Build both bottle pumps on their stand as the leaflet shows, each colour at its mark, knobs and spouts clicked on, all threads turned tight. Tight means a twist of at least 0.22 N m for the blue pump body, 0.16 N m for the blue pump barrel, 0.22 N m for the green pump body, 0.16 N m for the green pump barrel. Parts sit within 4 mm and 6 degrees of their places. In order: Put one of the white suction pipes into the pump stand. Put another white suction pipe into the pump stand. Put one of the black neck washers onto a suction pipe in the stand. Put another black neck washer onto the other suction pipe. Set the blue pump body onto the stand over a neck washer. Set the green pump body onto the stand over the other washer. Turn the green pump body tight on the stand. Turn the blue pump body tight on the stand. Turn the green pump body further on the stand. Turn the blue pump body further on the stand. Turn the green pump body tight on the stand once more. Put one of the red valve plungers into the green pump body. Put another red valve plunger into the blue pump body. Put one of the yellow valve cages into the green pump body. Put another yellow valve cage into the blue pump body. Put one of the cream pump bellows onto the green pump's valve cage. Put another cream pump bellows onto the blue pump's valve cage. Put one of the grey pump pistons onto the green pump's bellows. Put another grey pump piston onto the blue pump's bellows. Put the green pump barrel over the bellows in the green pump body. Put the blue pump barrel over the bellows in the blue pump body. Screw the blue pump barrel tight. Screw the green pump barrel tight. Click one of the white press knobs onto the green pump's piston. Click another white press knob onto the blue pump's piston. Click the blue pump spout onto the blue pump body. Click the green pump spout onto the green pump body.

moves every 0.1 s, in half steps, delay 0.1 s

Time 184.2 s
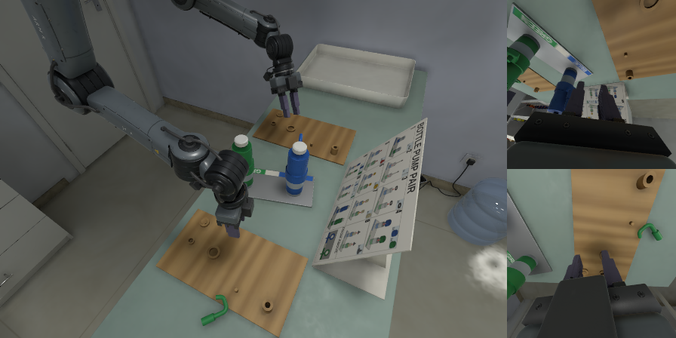C549 R484651326500600500484500401038e409571370 L529638428519587454588505546028e445559488

R455540392498450500500e523512451 L504502503534502514500
R456538388498454500500 L500500498532500512500
R459536393500460500500 L498498500528500511500
R464532396500466500500 L498498500526500511500
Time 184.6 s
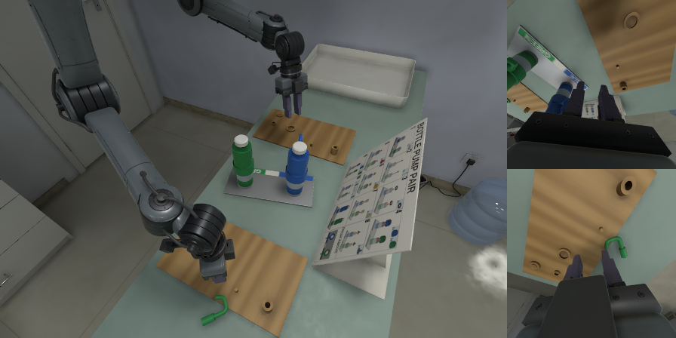C549 R474660301500600500521500402038e415573362 L530638428509597477588503547028e452563487

R470530409500474500500 L498500500524500511500
R477528427500484500500 L498500502523500508500
R486530457500492500500 L496498501519500506500
R495528481 L498498502513500505500
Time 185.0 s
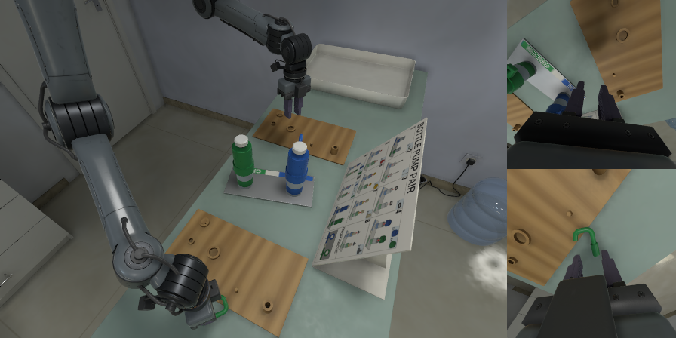C549 R467667283500600501538501407038e418573345 L529638428502600495588500548028e463567491

R499518496 L500500502508500503500
hold
hold
hold
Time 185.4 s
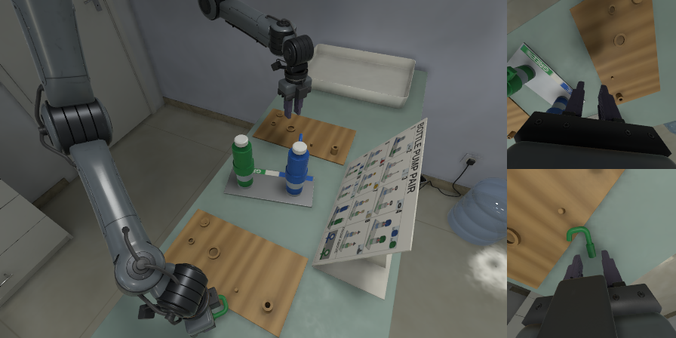C549 R467670282500600500538500408038e419573341 L529638428500600500588500548028e467568492

hold
R500512500
R502526502
R502538500498498500500
R500546498
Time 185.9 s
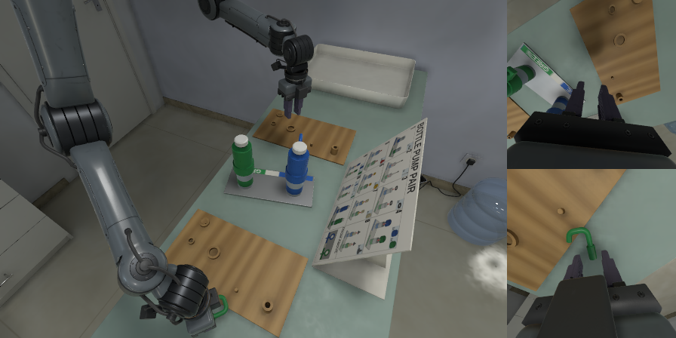C549 R467673282500600501538501408038e419573340 L529638428500600500588500548028e467568492

R500536500
R500520500
R500508500
hold
